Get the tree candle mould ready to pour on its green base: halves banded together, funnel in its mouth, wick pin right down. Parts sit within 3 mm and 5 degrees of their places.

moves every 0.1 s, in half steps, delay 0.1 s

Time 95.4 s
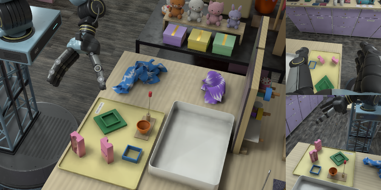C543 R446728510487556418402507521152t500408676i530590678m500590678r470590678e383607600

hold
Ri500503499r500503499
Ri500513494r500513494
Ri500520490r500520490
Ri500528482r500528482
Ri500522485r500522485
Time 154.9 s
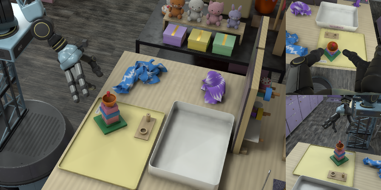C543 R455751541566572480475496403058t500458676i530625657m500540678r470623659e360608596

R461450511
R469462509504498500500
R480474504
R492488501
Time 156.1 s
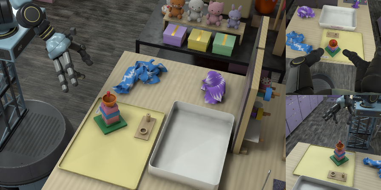C543 R447741543567572482475499403059t500458676i530625657m500540678r470623659e351604612

hold
hold
hold
hold
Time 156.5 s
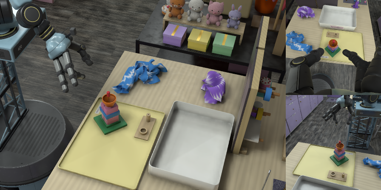C543 R447741543567572482475499403059t500458676i530625657m500540678r470623659e351604612

done
